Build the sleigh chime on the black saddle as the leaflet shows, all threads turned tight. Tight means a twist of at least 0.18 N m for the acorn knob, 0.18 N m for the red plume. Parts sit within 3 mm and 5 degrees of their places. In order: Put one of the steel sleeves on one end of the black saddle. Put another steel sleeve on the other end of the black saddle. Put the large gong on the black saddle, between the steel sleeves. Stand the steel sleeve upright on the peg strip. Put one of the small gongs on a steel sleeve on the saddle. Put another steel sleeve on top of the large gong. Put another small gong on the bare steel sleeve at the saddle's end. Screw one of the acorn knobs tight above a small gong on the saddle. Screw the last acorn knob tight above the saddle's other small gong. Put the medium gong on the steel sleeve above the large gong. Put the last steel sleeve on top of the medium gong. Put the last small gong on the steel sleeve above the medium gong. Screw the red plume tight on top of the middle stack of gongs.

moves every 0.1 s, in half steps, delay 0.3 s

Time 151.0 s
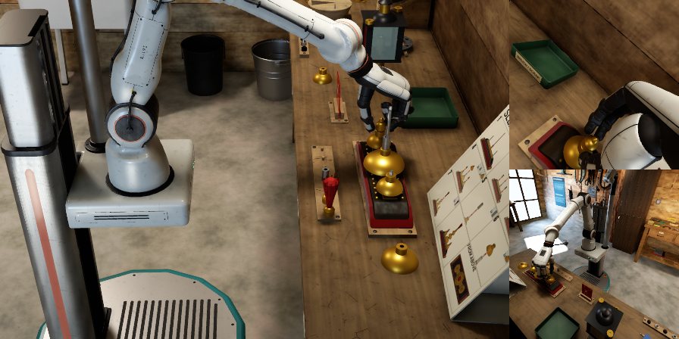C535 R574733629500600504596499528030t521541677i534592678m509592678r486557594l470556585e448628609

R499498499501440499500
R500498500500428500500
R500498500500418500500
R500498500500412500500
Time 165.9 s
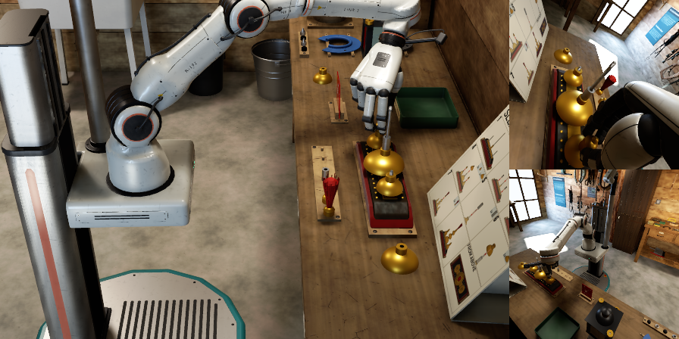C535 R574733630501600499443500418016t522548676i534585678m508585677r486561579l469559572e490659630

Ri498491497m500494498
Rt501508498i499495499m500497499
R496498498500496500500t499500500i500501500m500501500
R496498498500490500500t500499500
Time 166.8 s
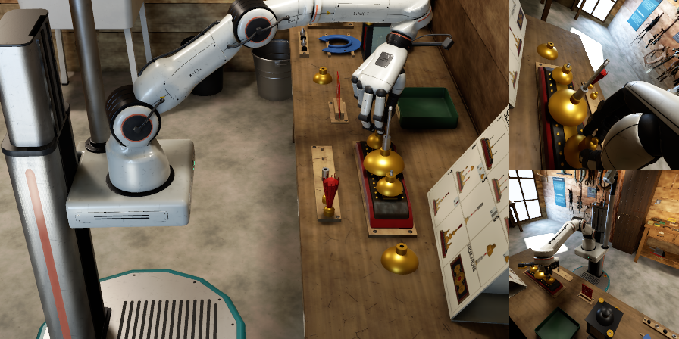C535 R574733630500600499436499423020t522545677i534586678m508587677r486561579l469559572e493663629

R497496500499412499500t500497500i500502500m501502501r500498506l501498505
R496494498500414497500r500499503l502497505
R496494498500414497500t500501500r500500503l501498504
R497496500500412497500t500501500r500500503
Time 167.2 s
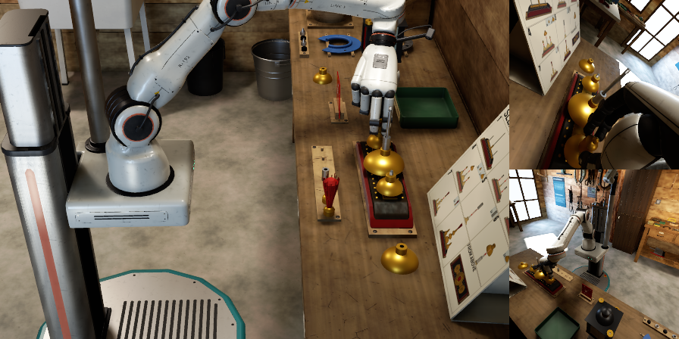C535 R574733630499600500484500401029t521541676i534591678m508591677r486558584l469557575e480648629

R497496500501412499500r500500503l500500503
R496496498501416499500r500500503
R496496496500418497500i499501500r500500503l500501502
R494496497500424497500
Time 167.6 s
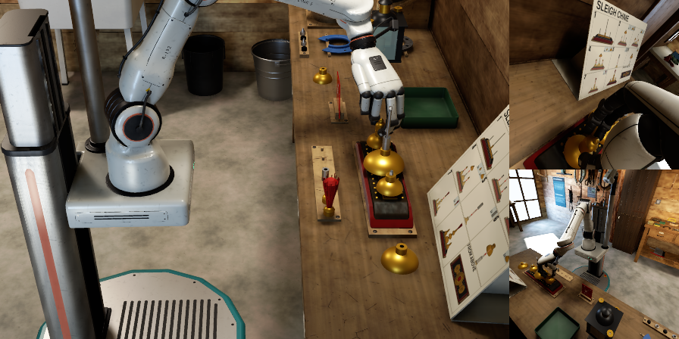C535 R574733630499600500547500412030t521540676i534591678m509592678r486557590l470555582e462635623

R496496498501432499500
R497496497503444497500r500500501
R499496496503456497500
R500496494501460499500
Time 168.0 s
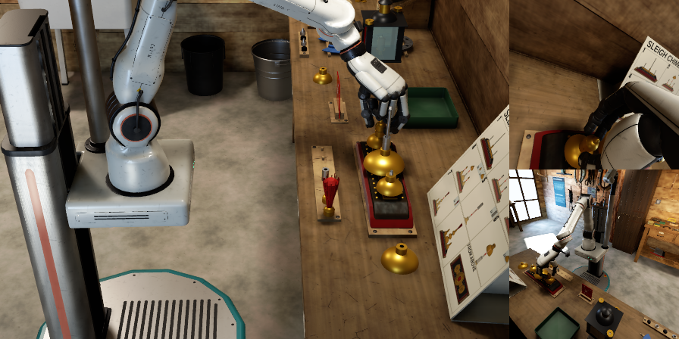C535 R573733630499600499589501455030t522541677i533592678m509592678r486557593l470555584e450629616

R499498496501460499500
R499498496501462499500
R499496496501464499500
R500496497501464499500
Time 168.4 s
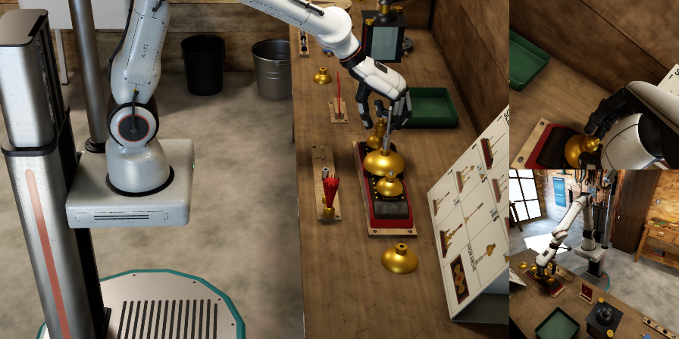C535 R573733630499600499600501491030t522541677i533592678m509592678r486557594l470555584e447628612

R500498497501464499500
R500500497500462500500
R499500499501458501500
R499498499501454501500
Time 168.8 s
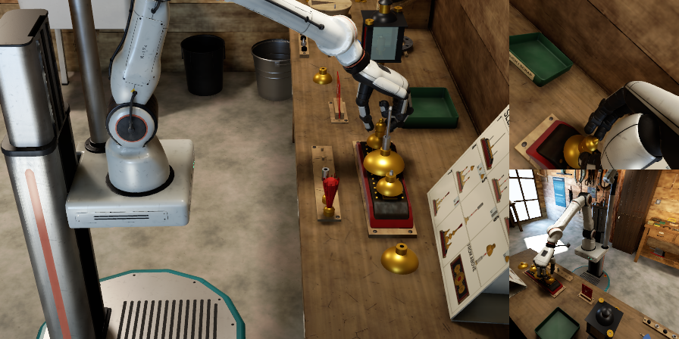C535 R573733630500600499598500519030t522541677i533592678m509592678r486557594l470555584e447628610

R500498497503454500500
R500496497503450500500
R499498499503438500500
R500498500501430501500
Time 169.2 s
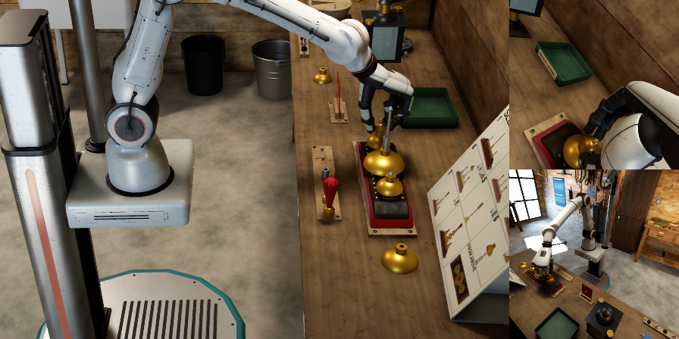C535 R573733630500600499588501548030t522541677i533592678m509592678r486557594l470555584e451629609

R500500497501422501500
R499500499501416501500
R499500499503414503500
R500500500501414504500
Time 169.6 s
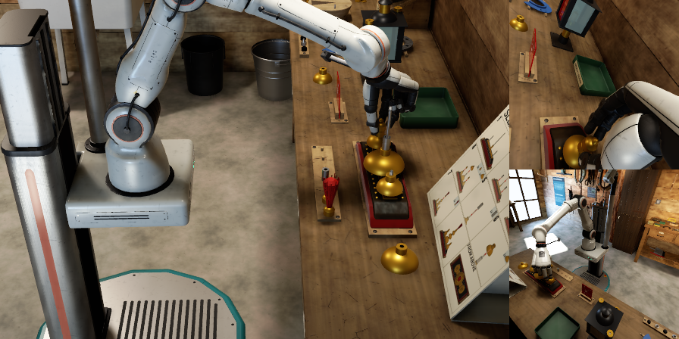C535 R574733630501600499559500581030t522541677i533592678m509592678r486557594l470555584e461633606

R500500500500430503500
R499500501500450503500
R497498500501472504500
hold
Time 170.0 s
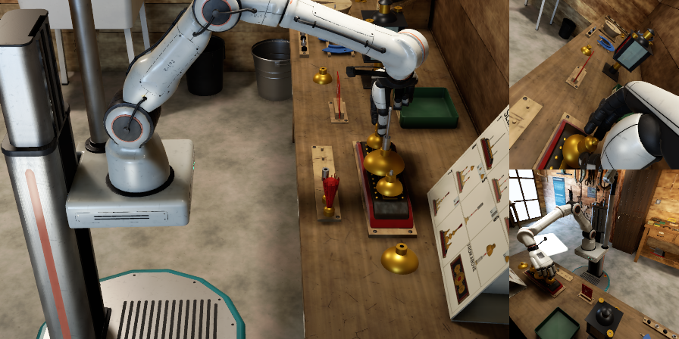C535 R574733630501600500499500600030t522541677i533592678m509592678r486557594l470555584e478644604

hold
hold
R499498499500502500500t500505500i500495500m500495500
hold
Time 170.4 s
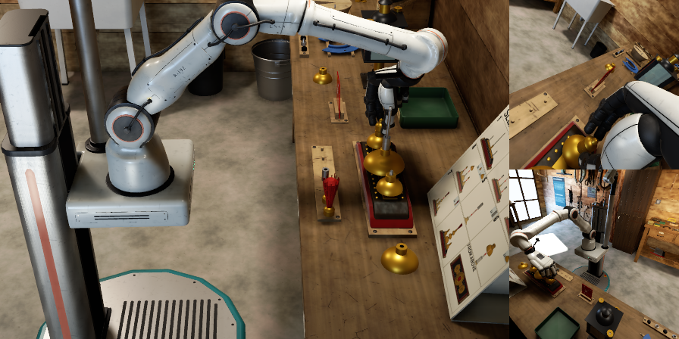C535 R574733630501600500475500597030t522541677i533592678m509592678r486557594l470555584e485650604

R497498500500504500500t500504500i500495500m500495500
R497498500t500499500i500495500m500495500
R497498500500504500500i500495500m500495500
R499498499500504500500i500495500m500499500
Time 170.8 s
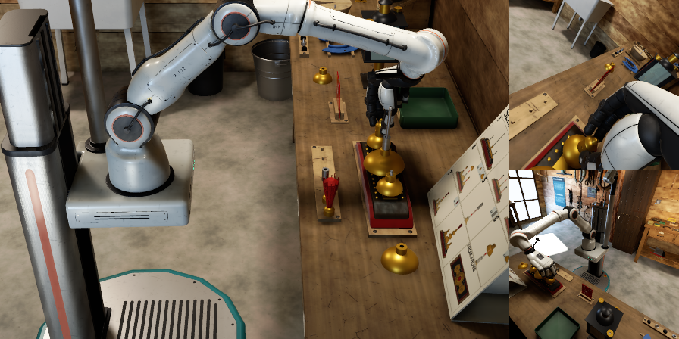C535 R574733630500600500476500597023t522544677i533588678m509588678r486557594l470555584e485650604

R497498497499508499500t501509498i500498499m500497498r500500499l501500499
R497500497499516499500t501517496i499495498m499494497r500500496l501501496
R497498497500542500500t502522494i498492497m499490496
R499498499500570500500t503520494m499490496r500500496l501501496
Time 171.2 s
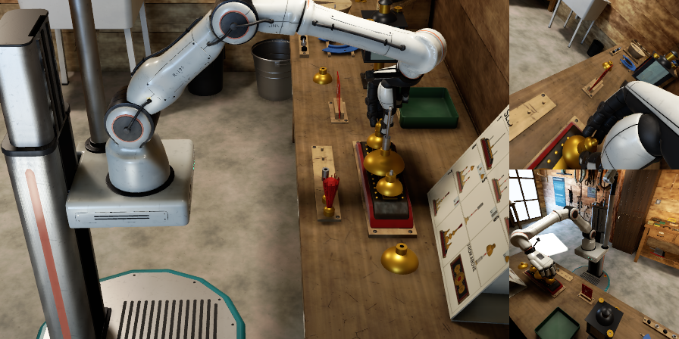C535 R574733630500600500479500598021t521542677i534584679m509585679r486557594l470555584e485650604

R497498500501586499500i498491496m500489495r500500496l501501497
R497496500500588497500r500500496l500501497
R497496500500584497500i499491497r500501496l500500497
R496496501499580496500r500501496l500501497
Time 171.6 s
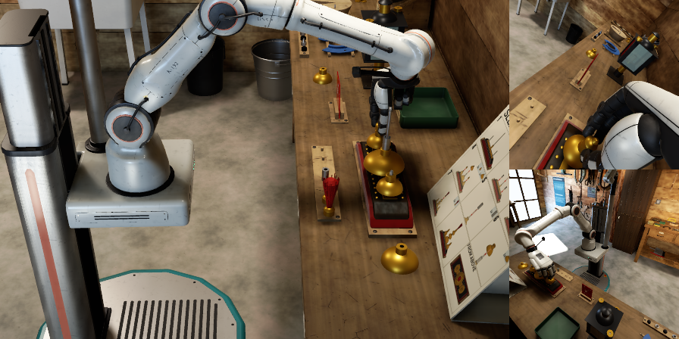C535 R574733630499600500509501600017t521546676i533584678m509585678r486557589l470557580e477643604

R496496501499572496500
R496496501499560496500r499501496l500501497
R497496500500554497500
R497496500499548499500
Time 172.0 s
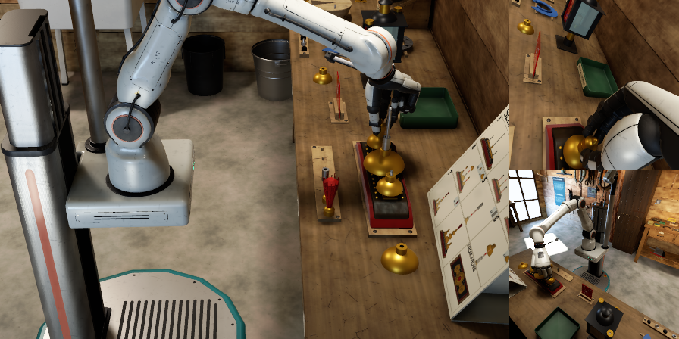C535 R574733630498600500567501575017t521546676i534584678m509585678r486558584l470558576e460632606

R496496501499542499500r500502498l500501499
R497496503499536499500
R497496503499536499500
R497496503499536499500
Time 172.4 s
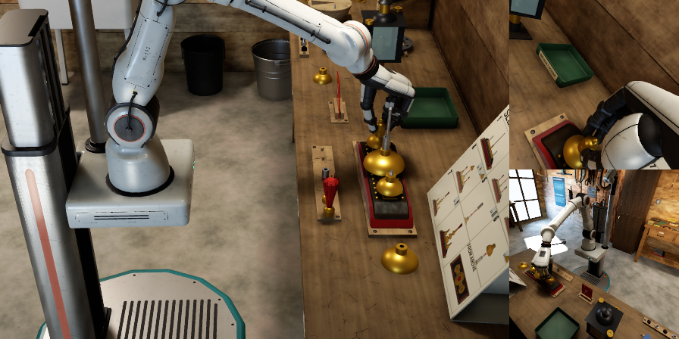C535 R574733630499600501591501541017t521547676i534584678m509585678r486559581l469559573e451629609

R497496503499536499500
R497496503497536500500
R497496503497536500500
R499496501500536500500
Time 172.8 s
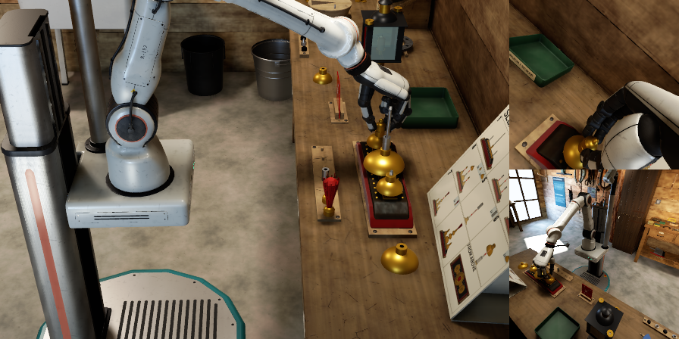C535 R574733630500600501599500514017t521547676i534584678m509585678r486560579l469560572e447628610

R497496503500538500500
R497498503499548501500
R500498503497558500500
R500496503497566500500
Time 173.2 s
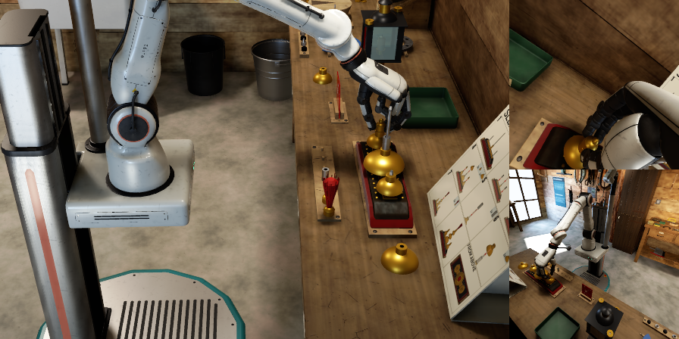C535 R574733630500600501599500487017t520547676i534583678m509585678r486560579l469560572e447627612

R500498503499576501500t505519494i498491497m499488495r499501500
R500498503499582501500
R500498503499586501500
R500498503499588501500
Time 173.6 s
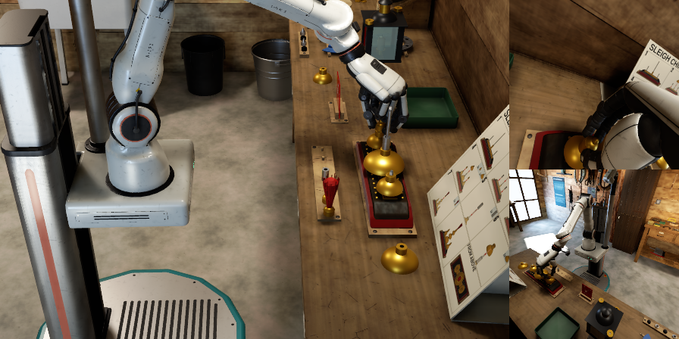C535 R574733630500600501585500448017t520547676i534583678m509586678r486560579l469560572e451629616

R500498500499586501500
R500498500500586503500
R500498500500586503500
R500498500500586503500
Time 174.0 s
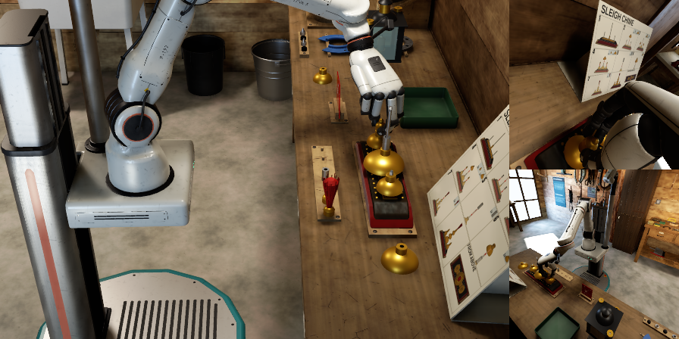C535 R574733630501600500538500407017t521547676i534584678m509585678r485561580l469560572e464636624

R500498500501582501500
R499498499501576501500
R499498499501566501500
R499498499501548501500
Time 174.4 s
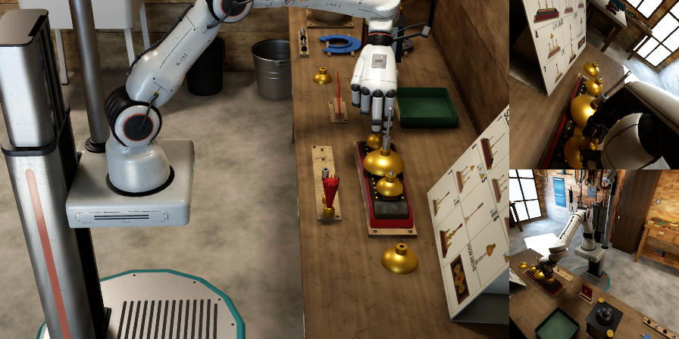C535 R574733630500600500474500403017t522547676i534584678m509585678r485561580l469560572e481650629

R499498499501526501500
hold
hold
Rt503518495m499489496
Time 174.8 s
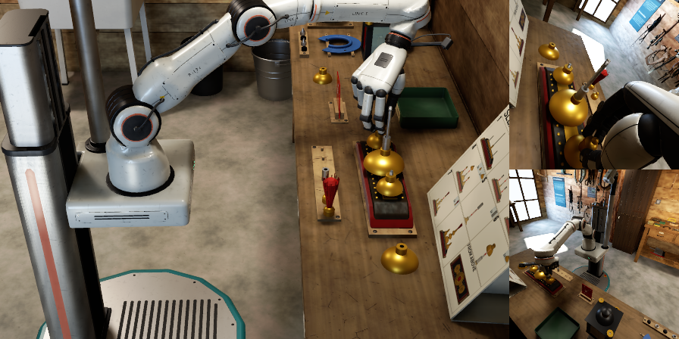C535 R574733630500600499433500426017t522547676i534584678m509585678r485561580l469560572e493664629

R499498499501498499500t501509498i499496499m500495498
R499498499501496499500t500499500i500501500m501500500
R497498500500490500500m500501500
R499498499500480500500t500499500i500501500m500501500
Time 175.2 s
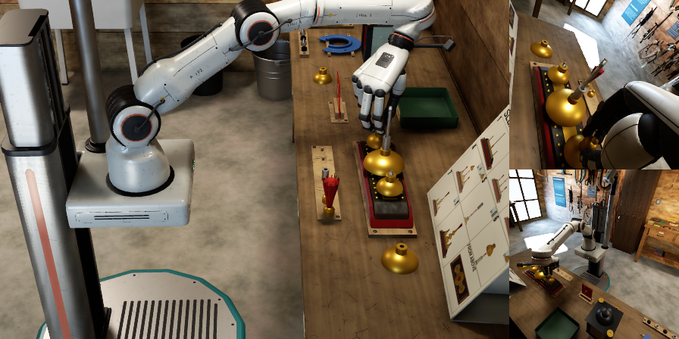C535 R574733630500600500430500429016t522547676i534584678m509585678r485561580l469560572e495665629

R499498499500458500500t500499500i500502500m500502500
R497498500500438500500t500497500i500503500m500503500
R496496501500426497500t500495500i500506500m500505500r500498506l500500503
R497496500500420497500t500497500r500498505l501497507
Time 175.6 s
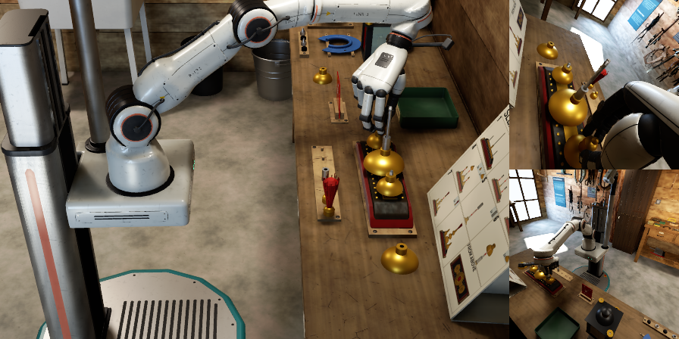C535 R574733630500600500436500423021t522544676i534586678m509587678r485561580l469560572e493663629

R497496500500416497500t500499500r501496506l502495506
R497496500499412499500r500499507l501498506
R494494500499410499500i499500500r500499506l500501504
R494496500500408497500r500501505l500501504
